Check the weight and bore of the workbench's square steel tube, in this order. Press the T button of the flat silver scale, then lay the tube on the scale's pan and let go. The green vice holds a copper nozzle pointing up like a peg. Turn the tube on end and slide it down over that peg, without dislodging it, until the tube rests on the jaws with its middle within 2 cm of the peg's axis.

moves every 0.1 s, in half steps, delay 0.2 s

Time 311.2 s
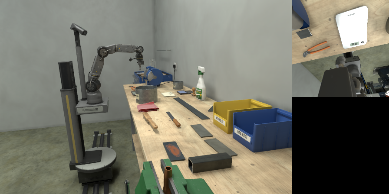C514 R482551727500600500515500401040e400502699

hold
R494506487500506500500
R486514464500516500500
R480520447500524500500
R476522438500530500500
R473524434500532500500
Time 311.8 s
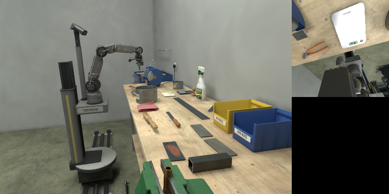C514 R480553720500600500505500400040e395500698

R474526432500534500500
R476530433500534500500
R475534435499532502500
R475540439499532502500
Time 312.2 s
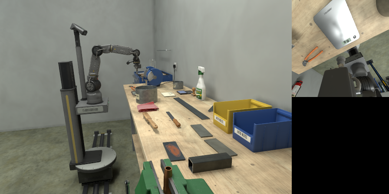C514 R474560705500600500479500402040e388498697

R478548446500534500500
R482556455500534500500
R486564464500534500500
R491570476500528500500
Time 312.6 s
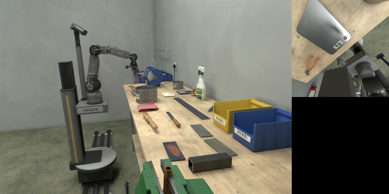C514 R469570693500600500455500411040e385498696

R495574485500520500500
R498570492500510500500
R499560497500504500500
R498544499
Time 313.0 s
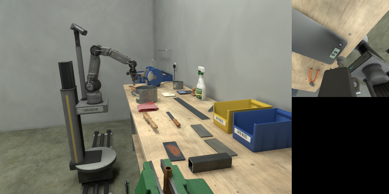C514 R468586689500600500441500419040e389499694

R499530497
R498516499
R500506500
hold
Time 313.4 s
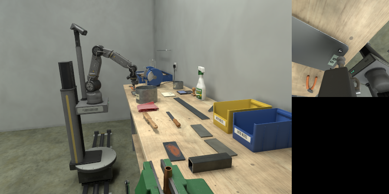C514 R467593689500600500441500419040e392500693

hold
R500502500
R500512500
R500522500
R501528503
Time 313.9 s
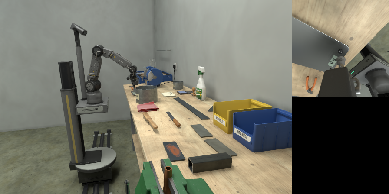C514 R467594689500600500441500419040e393500693

R501532503
R500530500
R500524500
R500518500
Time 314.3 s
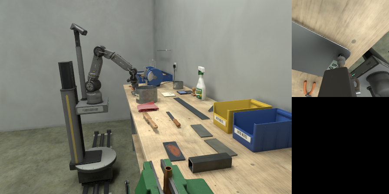C514 R468601689500600500441500419040e396501692

R500512500
hold
R500498500
R500476500
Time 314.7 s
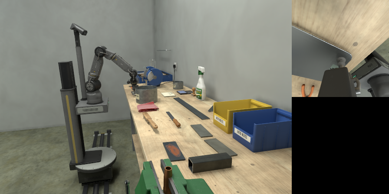C514 R468603689500600500441500419040e398502692

R500452500500502500500
R500430500500510500500
R500416500500520500500
R500408500500528500500
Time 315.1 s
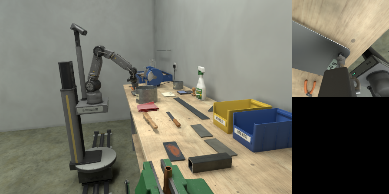C514 R468594689500600500438500421040e393500693

R501406498499532502500
R507406495499532502500
R516408493500534500500
R529412486500534500500
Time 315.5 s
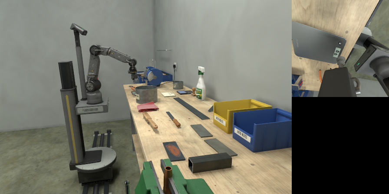C514 R468573689500600500422500437040e385498696

R543422478500534500500
R562442469500534500500
R574460464500532500500
R575476462499530502500
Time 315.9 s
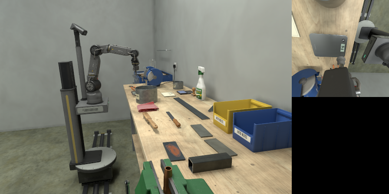C514 R477556684500600500408500460040e391499694

R568484466500528500500e569530473
R558490471500522500500
R544492477500514500500
R524496491498508499500
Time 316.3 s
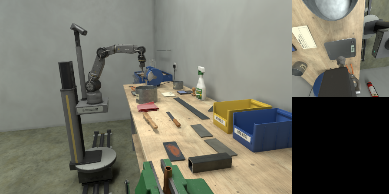C514 R492551677499600500402499480040e406506688

hold
R500500500501500498500
hold
hold
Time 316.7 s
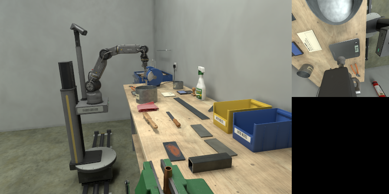C514 R495551676500600500401500483040e409507688

hold
B500498500
B500494500
B500489500
B500484500
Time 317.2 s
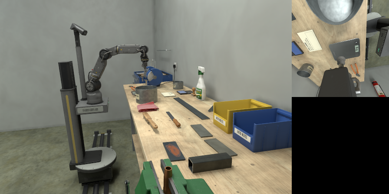C514 R495551675500600500401500483040e409507687

B501479500
B501475500
B500471499
B500467499
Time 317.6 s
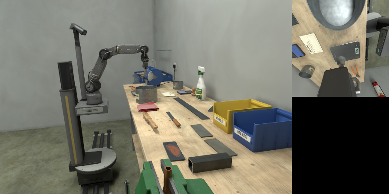C514 R497551668500600500401500483040e411507678

B501463500
B501459500
B501455500
B501451500
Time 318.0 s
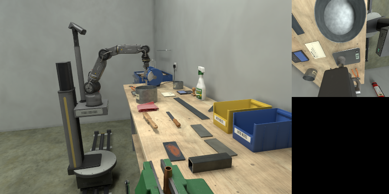C514 R499551652500600500401500483040e413507662

B501448499
B501445499
B501442499
B502440500
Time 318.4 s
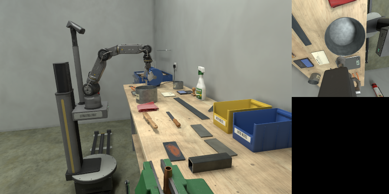C514 R503551630500600500401500483040e417507639

B501437500
B501434499
B502432499
B502431500
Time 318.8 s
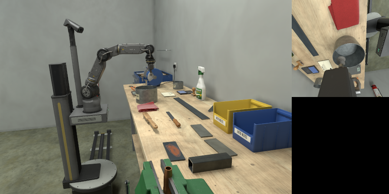C514 R508551603500600500401500483040e422507612

B502430500
B501428499
B501427499
B502426499
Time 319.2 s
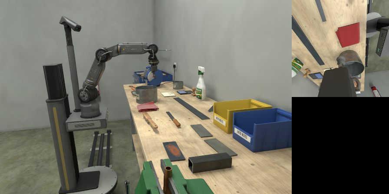C514 R513551573500600500401500484040e428507581

B502426499
B502426500
B502427500
B502427499
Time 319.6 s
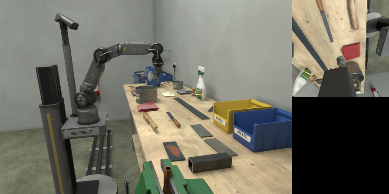C514 R519551540500600500401500484040e434507549

B502428499
B502429499
B502430499
B502431500
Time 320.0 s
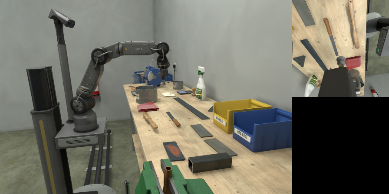C514 R525551508500600500401500484040e439507517

B502433500
R500500500 B502436499
B502439499
B502441500
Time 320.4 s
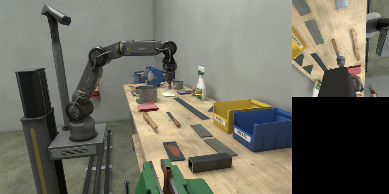C514 R530551478500600500401500484040e444507487

B502444500
B501446499
B501450499
B502454500
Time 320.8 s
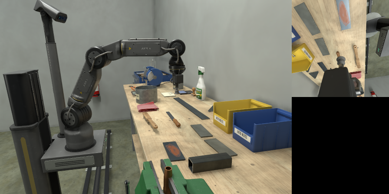C514 R534551452500600500401500484040e449507462

B502458500
B501461500
B501465500
B501469500
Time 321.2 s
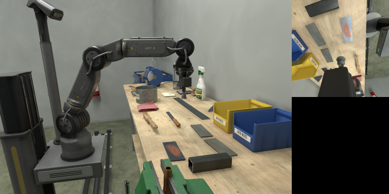C514 R538551432500600500401500484040e452507444

B501473499
B501478499
B500482500
B500487500
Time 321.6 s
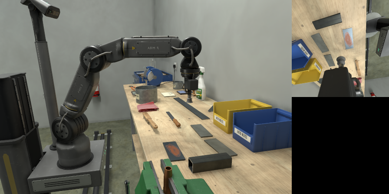C514 R540551419500600500401500485040e454507431

B501491500
hold
hold
hold
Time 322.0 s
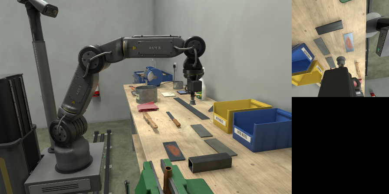C514 R541551414500600500401500485040e455507427

hold
hold
hold
R511518488
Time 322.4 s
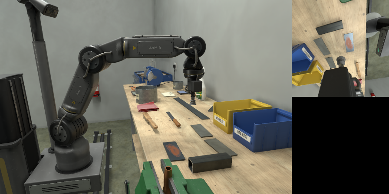C514 R541551414500600500401500485040e455507428

R526538476
R535552467500498500500
R539558465
R540568463500498500500
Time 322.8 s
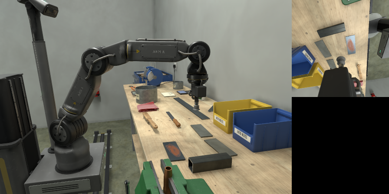C514 R546558409500600500401500484040e460511425

R539576465
R527578474498498499500
R513572485
R506562494
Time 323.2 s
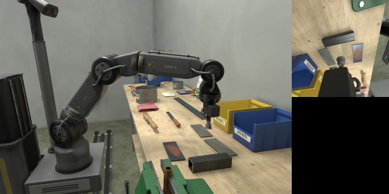C514 R553574402500600500402500483040e469518421

R501552498
R500538500
R500524500
R500512500
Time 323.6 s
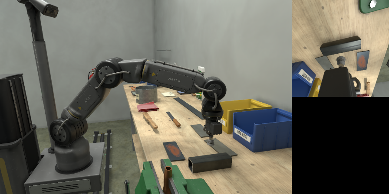C514 R554585401500600500402500482040e470520420

hold
hold
R500514500500500500460
R500530500
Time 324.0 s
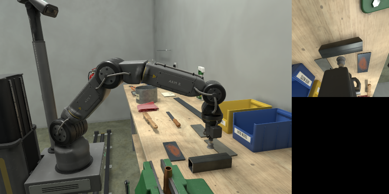C514 R554587401500600500402500482040e471520420

R498538499
R498536499
R500528500
R500520500
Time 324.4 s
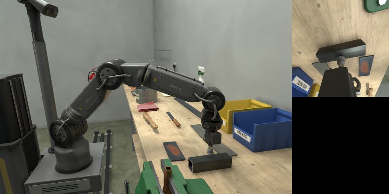C514 R554594401500600500402500482000e472522420

hold
hold
R500486500
R500466500
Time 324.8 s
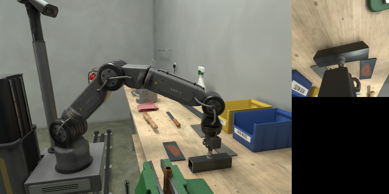C514 R554597401500600500402500482000e472522420

R500438500
R500418500500498500500
R500406500500488500500
R498398503500480500500
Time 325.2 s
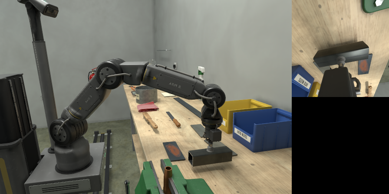C514 R554585401500600500402500482000e470520421

R493396519500472500500e483486502
R489404540500464500500
R484422560500462500500
R479440580500462500500
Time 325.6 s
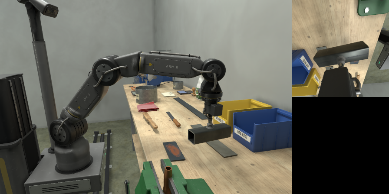C514 R552564405500600500408500462000e467516422

R475458592500464500500
R472472597500464500500
R471482599502462501500
R471488599502462501500
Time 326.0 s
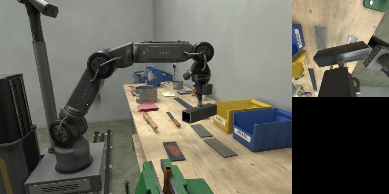C514 R547554425500600499422500437000e460510429

R472492601500462500500
R472492601500464500500
R470492600500464500500
R471494599500462500500
